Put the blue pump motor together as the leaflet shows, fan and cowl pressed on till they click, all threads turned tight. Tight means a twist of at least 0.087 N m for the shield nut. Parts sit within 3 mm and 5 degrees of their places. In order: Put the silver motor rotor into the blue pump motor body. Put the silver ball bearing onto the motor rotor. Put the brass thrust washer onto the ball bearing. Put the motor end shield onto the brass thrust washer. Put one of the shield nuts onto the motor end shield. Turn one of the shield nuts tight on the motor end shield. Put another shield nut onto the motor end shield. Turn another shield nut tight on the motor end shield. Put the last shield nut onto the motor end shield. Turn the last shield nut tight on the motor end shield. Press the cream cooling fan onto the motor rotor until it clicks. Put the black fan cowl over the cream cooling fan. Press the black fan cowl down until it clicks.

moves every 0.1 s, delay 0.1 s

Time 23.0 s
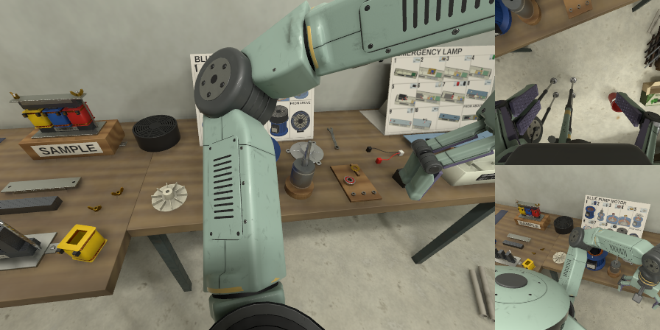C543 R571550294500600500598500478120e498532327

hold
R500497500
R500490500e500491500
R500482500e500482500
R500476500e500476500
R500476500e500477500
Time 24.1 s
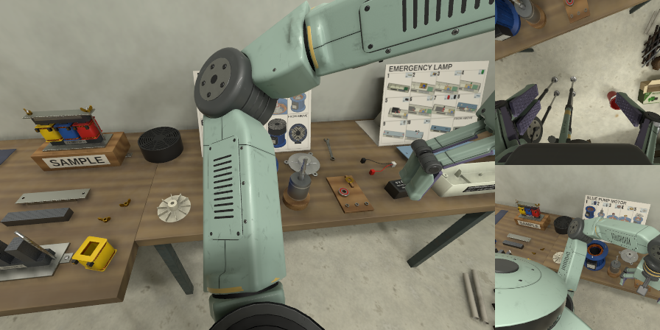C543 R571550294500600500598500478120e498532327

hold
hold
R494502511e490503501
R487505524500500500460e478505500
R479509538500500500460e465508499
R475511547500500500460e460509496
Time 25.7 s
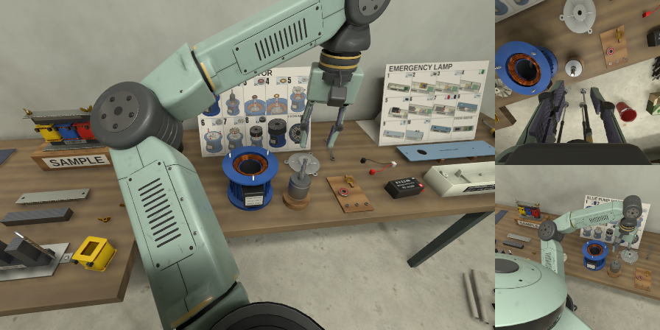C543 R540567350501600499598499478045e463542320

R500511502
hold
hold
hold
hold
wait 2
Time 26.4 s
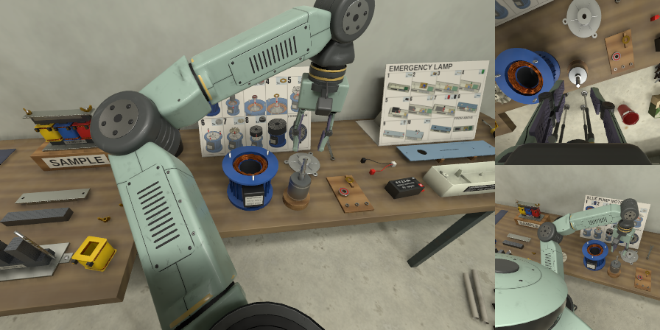C543 R539573353500600500598500478045e461544320

R502512498500500500481
R502524497
R502527498
R501524499
R501520499
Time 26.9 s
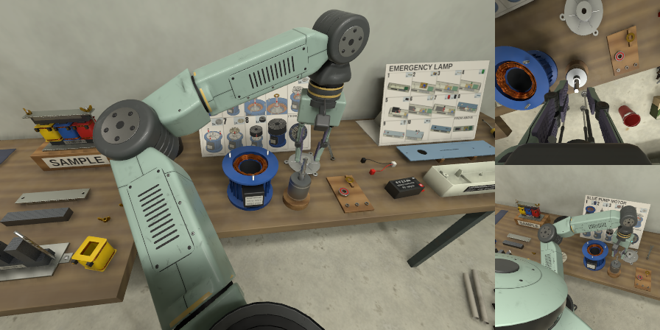C543 R540583352500600500598500478026e459549321

R500516500
R500510501
R499506500500500500474
hold
hold
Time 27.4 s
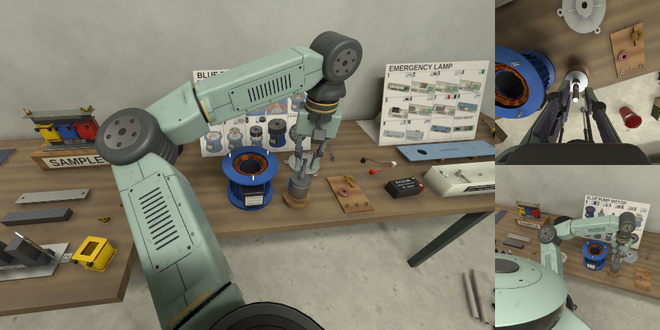C543 R540588352500600500598500478023e458552321

hold
hold
hold
hold
hold
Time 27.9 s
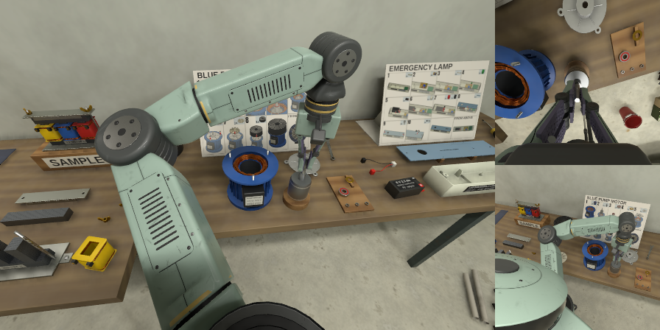C543 R540588352500600500598500478008e458552321

R501488500
R501474500500497500500
R501457500501488500500
R500442499501479500500
R500438499501474500500
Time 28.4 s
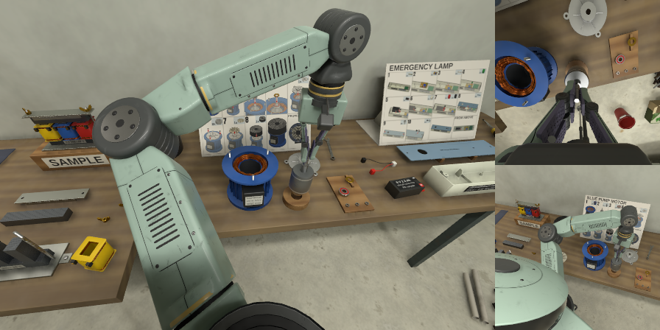C543 R540577352500600500599500489007e460547320

R498442500500473500500e511462485
R489449502501473500500e504467481
R477455505501473500500e497474479
R465464508501473500500e488482477
R456473510500473500500e483487477
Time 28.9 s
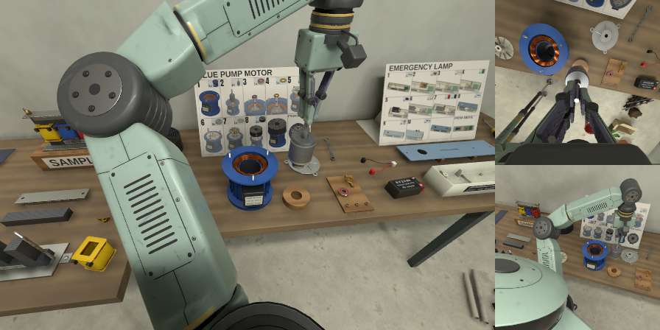C543 R533552353500600500593500537007e464530313

R452481511500473500500e481491477
R452486510500473501500e481495477
R453494510500474501500e481498479
R459502509500477500500e482501482
R474509506500485500500e486504488
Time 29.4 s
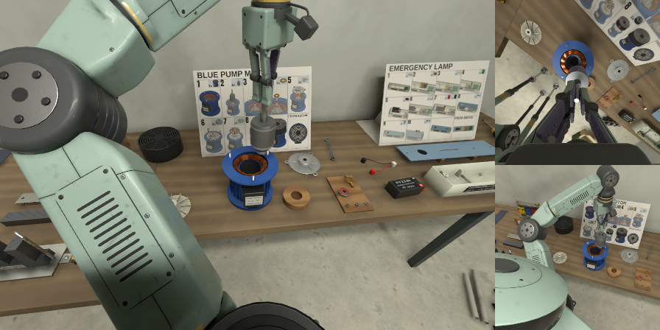C543 R509547359500600500565500576007e454526302

R491510502500494500500e492505495
R501506499e497503499
Re499500500
R500495499
hold
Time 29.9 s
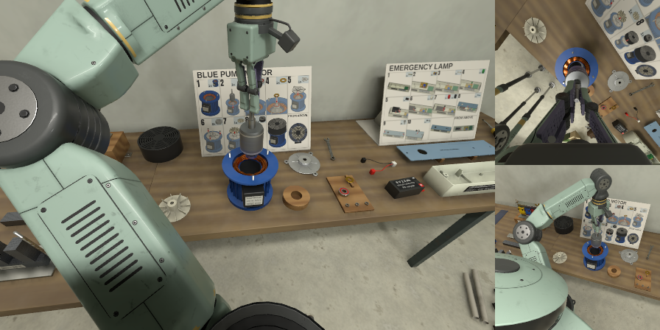C543 R505551360500600500558500582007e450528299

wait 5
R500495498
hold
hold
hold
R500505499
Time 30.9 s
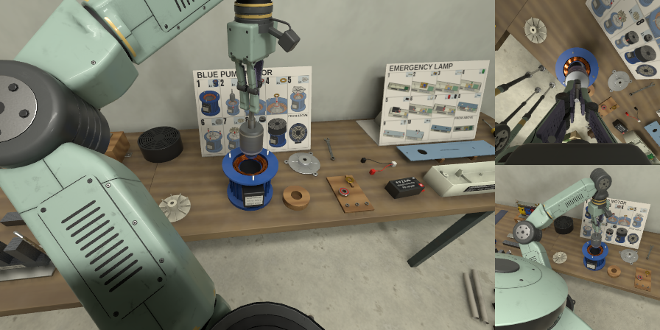C543 R505551360500600500558500582007e450528299

R500516498
R499524498
R499525499
R499524499
R500521499
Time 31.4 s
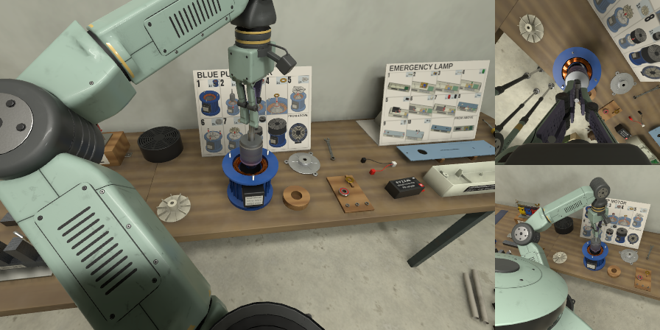C543 R505563359500600500558500582007e445534298

R500515499e495505499
R500508499e497502499
R501501499e499500499
Re501500500
hold
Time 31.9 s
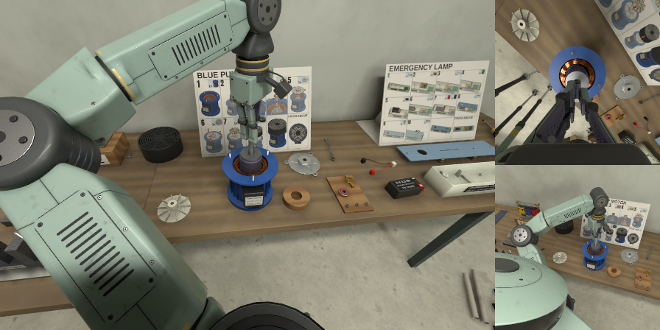C543 R505571359500600500558500582007e443537298

R500494499
hold
hold
R500505499
R500516499
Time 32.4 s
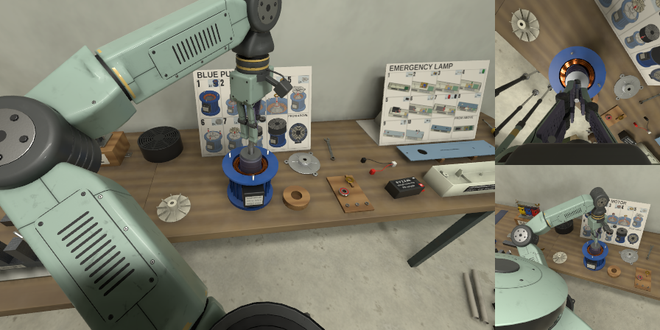C543 R505571359500600500558500582007e443536298

R500524499
R500524499
R500517499
R500510499
R500504499
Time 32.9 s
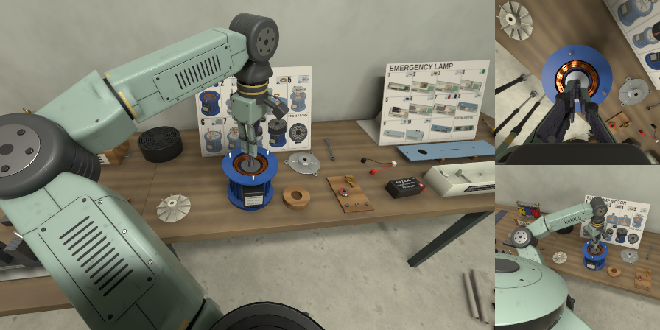C543 R505583359500600501558500582007e440542299

R500505499500500500533
hold
hold
hold
hold
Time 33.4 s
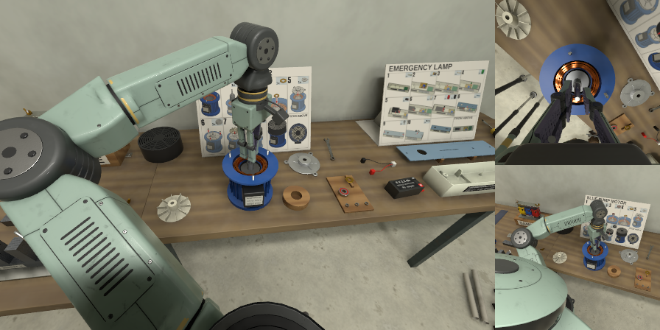C543 R505585359500600501558500582022e440543299

hold
hold
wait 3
R500501501
hold
hold
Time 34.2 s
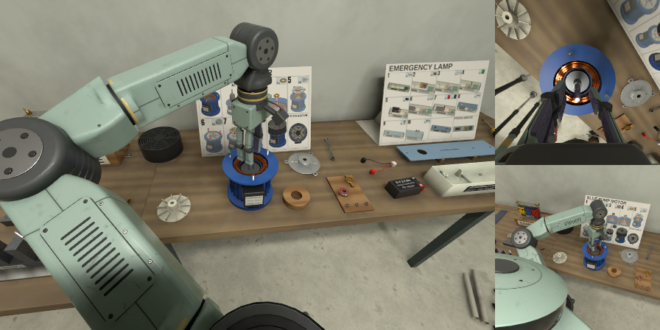C543 R505586360500600500558500582040e440543299

hold
R500487500
R502473500
R512464499500499500500e514479502
R525466498500497500520e521476508
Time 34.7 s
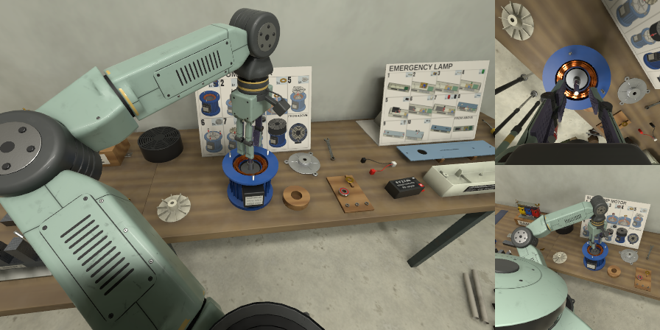C543 R506577360500600501557500582040e443539300

R543481498500495500500
R555501498500495500500e529500530
R560516498500495500500e531509535
R558523498500495500500
R557526497500494499500e533513533
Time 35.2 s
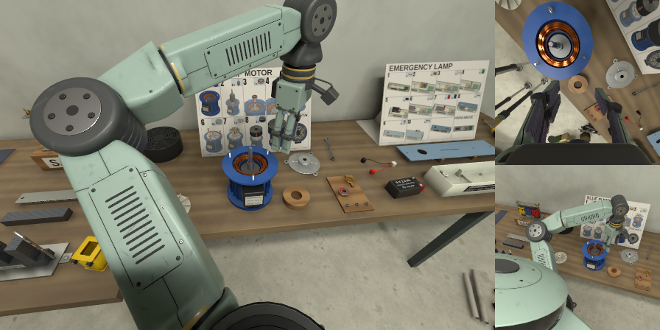C543 R530576359499600500551500586060e454536310

R556528497500494499500e533518533
R554531498500495499500
R553533498500495499500
R552535498500495499500
R550536498501495500500
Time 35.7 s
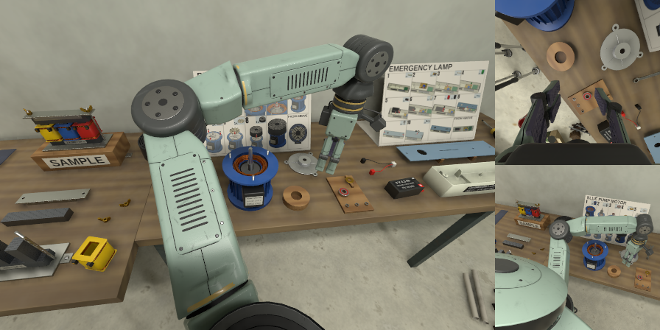C543 R559592358500600500542501591060e473543326

R545537499501495500500
R539537498500496499500
R522530500500497499500
R509523500
R501512501
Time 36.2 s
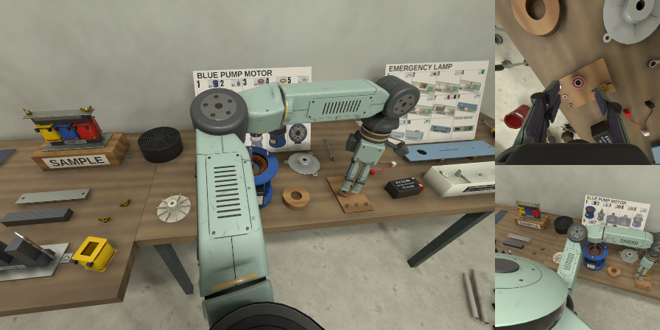C543 R577609357499600500535501594060e490549334

hold
hold
hold
hold
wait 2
R499511500500500500486
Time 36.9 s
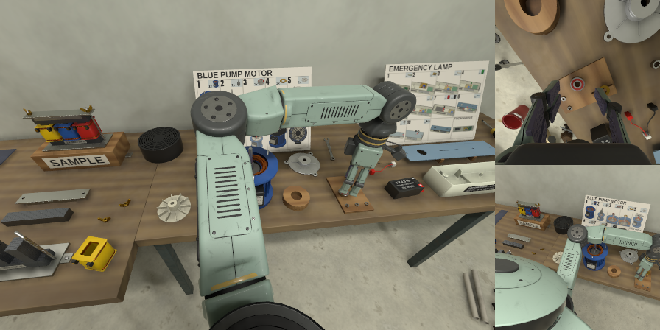C543 R577611357500600500535500594060e490550334

R498521500
R499524501
R500518501
R500511500
R500505499500500500476
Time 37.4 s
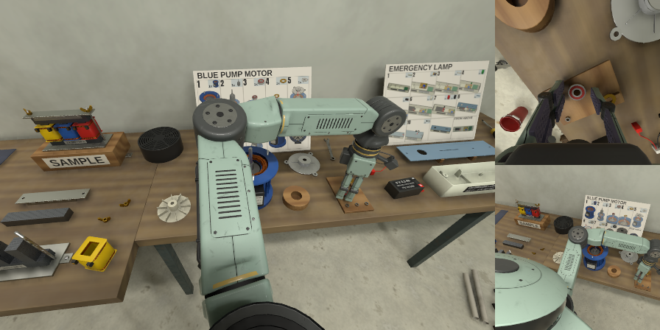C543 R577620357499600500535500594046e490554335

R500502500
hold
hold
hold
R495489500
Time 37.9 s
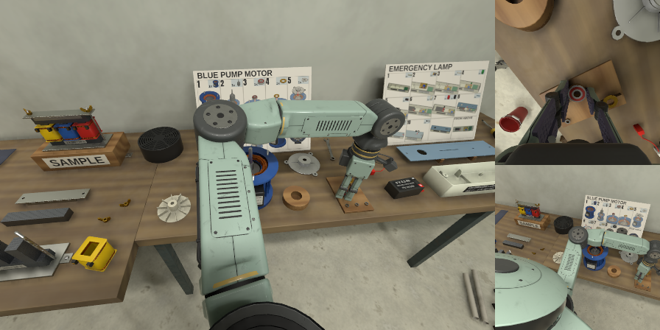C543 R577621357499600500535500594030e490555335

R489476500
R477464501500500499490
R467460502
R459458502500500500500
R456459501
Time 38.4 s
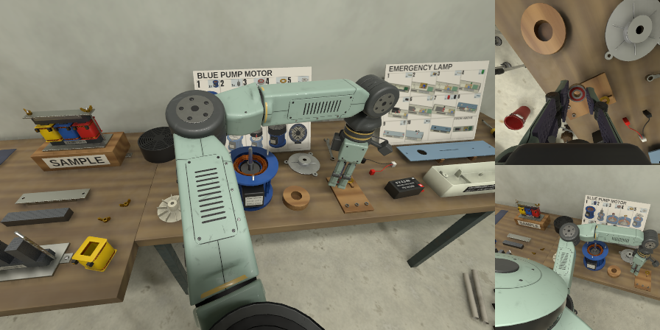C543 R564604358501600500535499594029e478547329

R453460502
R452462502
R451464502
R449465502
R448467503
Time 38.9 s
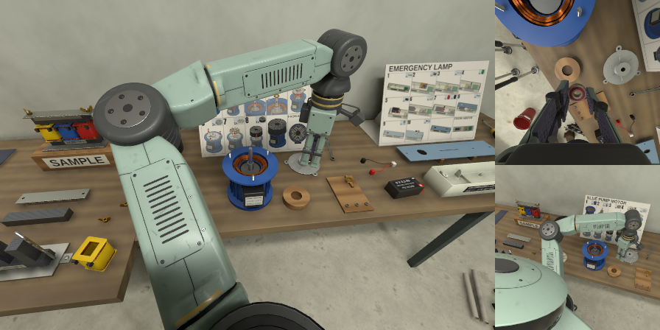C543 R542586358501600501535499594029e463542320

R448469503
R447471503
R447475502
R450487502
R454498502
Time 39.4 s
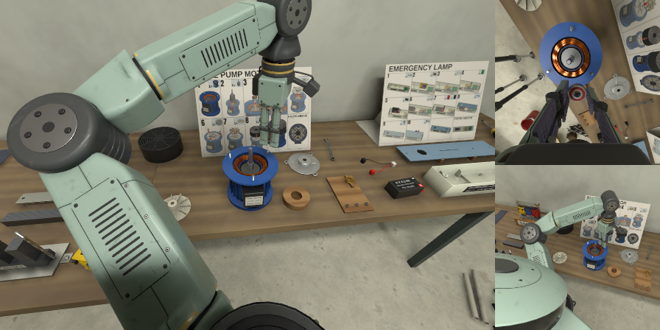C543 R514571359501600501535499594029e449539307

R472509502
R489514501
R499511500
hold
hold
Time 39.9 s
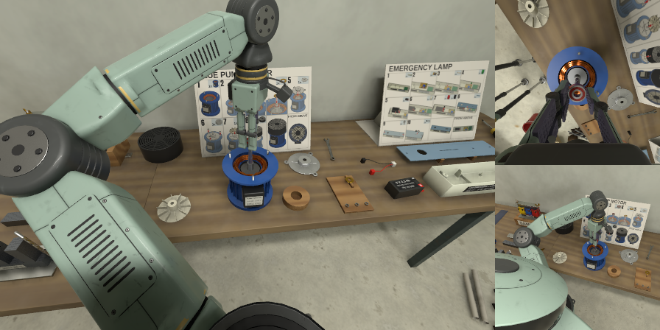C543 R504575360500600500535500594029e441543301

hold
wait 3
R501509500
R501519500
R500525500
R500523500
